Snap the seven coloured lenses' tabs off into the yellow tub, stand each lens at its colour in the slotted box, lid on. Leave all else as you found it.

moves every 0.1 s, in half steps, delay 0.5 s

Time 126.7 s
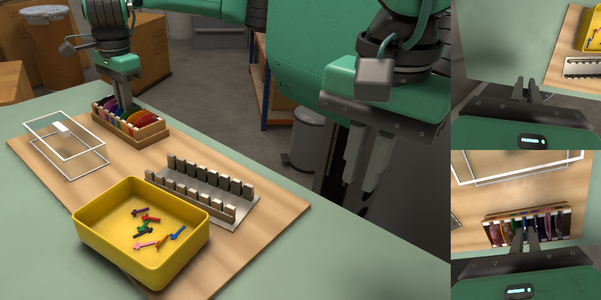C534 R444588422503600497427504568012e430537516 L538562324500600500426500568013e625527300

R432508434502500504500
R430506433
R432508434500500503500
R434506438500500503500
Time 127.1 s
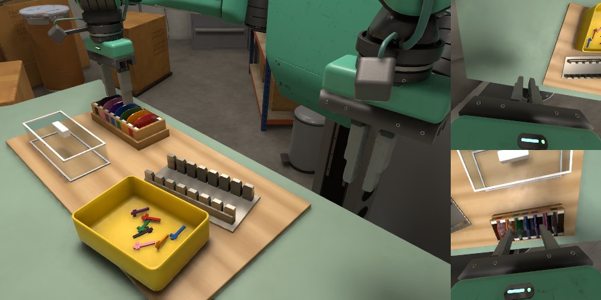C534 R440581418503600498427504569064e430535510 L538562324500600500426500568013e625527300

R448506453
R465502467500500503500
R483500486
R495498496
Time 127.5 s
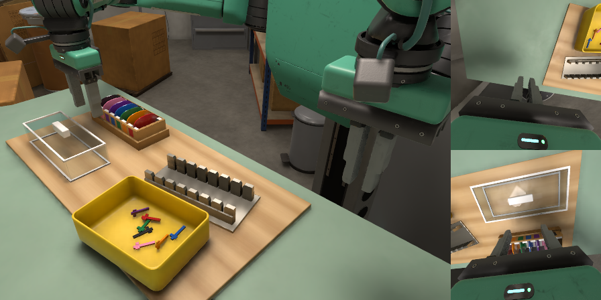C534 R425583404502600499427502568064e429535495 L538562324500600500426500568013e625527300

hold
hold
hold
R510504507500502500500
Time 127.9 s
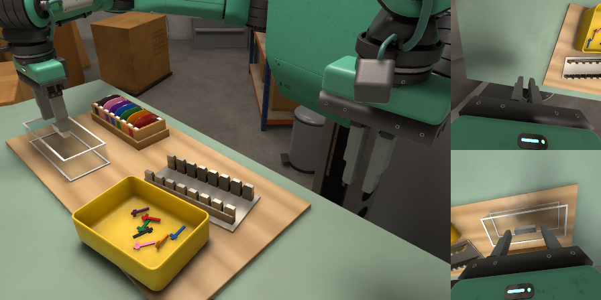C534 R415584395501600500427500569064e429535486 L538562324500600500427500568013e625527300

R518512513
R513524512499502502500
R505530506
R500520503
R502506501
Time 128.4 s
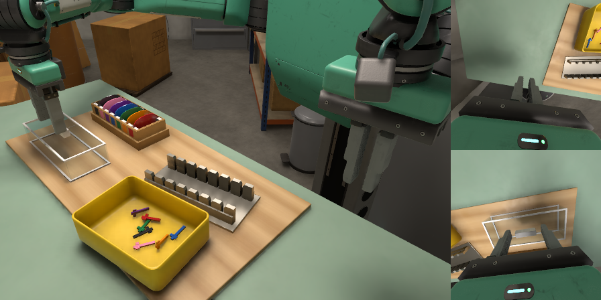C534 R415584394500600500427500569064e429535487 L538562324500600500426500568013e625527300

R502502501500500500460
R500502503500500500460
R500502503500500500460
R500502503500500500490
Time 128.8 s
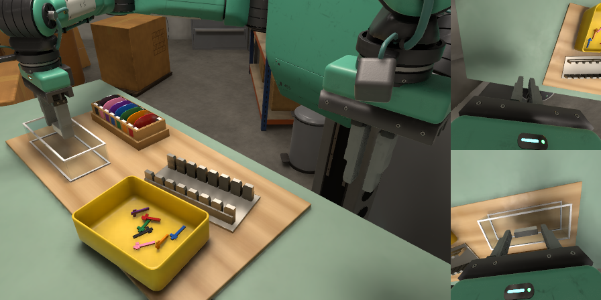C534 R418589396500600500428500569064e429538488 L538562324500600500426500568013e625527300

R500498503500500500490
R500482503500500500490
R500460503
R504428505e505462496
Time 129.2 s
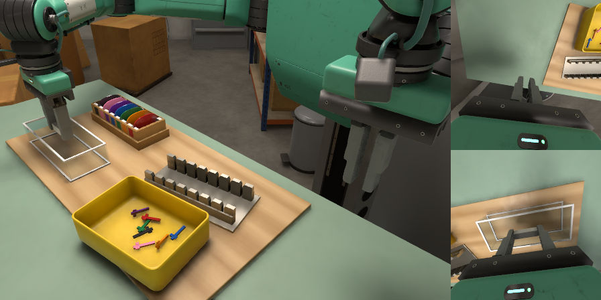C534 R418589396500600500428500569049e429538488 L539562324500600500426500568013e625527300

R512412511
R529428528
R548458549
R563484567
R572494579
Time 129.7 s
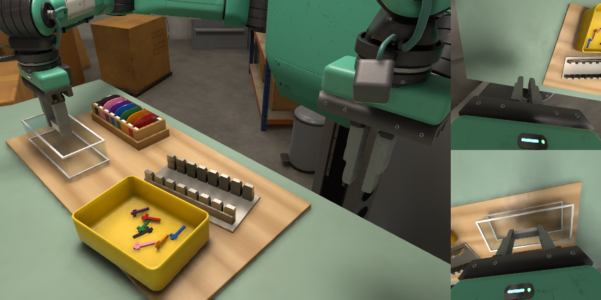C534 R418584396500600500428500569049e429534488 L538562324500600500427500568013e625527300

R578498581501498498500
R575500577e505502568
R560500560e506498553
R543500543e504502535
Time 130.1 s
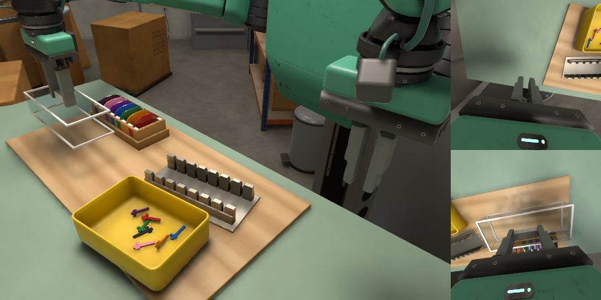C534 R425572403499600500428500569049e430529497 L539562324500600500427500568013e625527300

R522500524e502502514
R509500509e501500506
hold
hold
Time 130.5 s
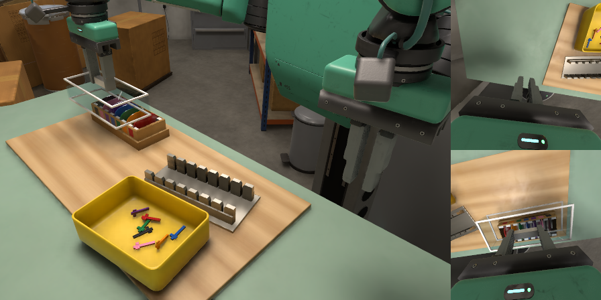C534 R440572419499600500427500569049e431530511 L538562324500600500426500568013e625527300

hold
R500512503
R499526502
R499532502
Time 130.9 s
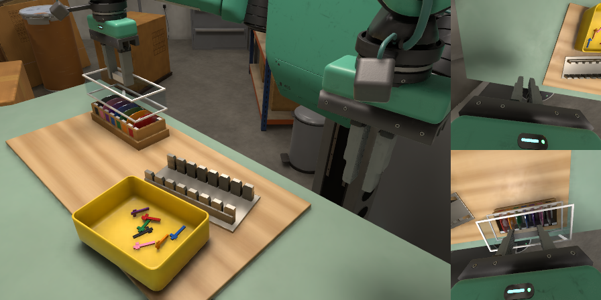C534 R444572423500600500427500569049e431529514 L538562324500600500426500568013e625528300

R500528503
R500528503
R502528501
R502526501
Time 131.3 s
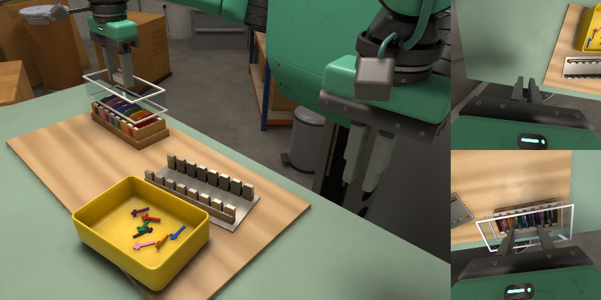C534 R444575423500600500427500569049e431531514 L538562324500600500427500568013e625527300

R502524501
R500514503
hold
hold
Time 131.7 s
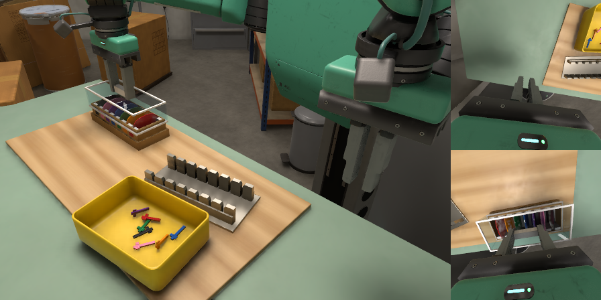C534 R444581423500600500427500569049e430534514 L538562324500600500427500568013e625527300

hold
hold
R502502501
R502500501499500502515
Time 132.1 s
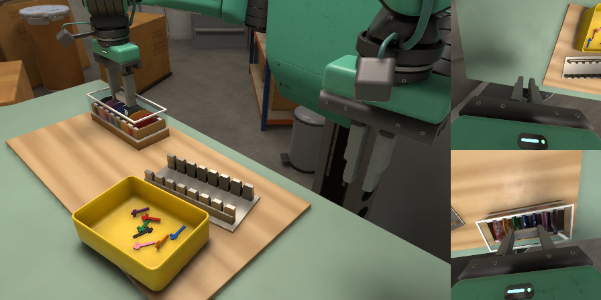C534 R444584422500600500427500569049e430535514 L539562324500600500426500568013e625527300

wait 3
R500498503
R500484503
R500466503
R503440502
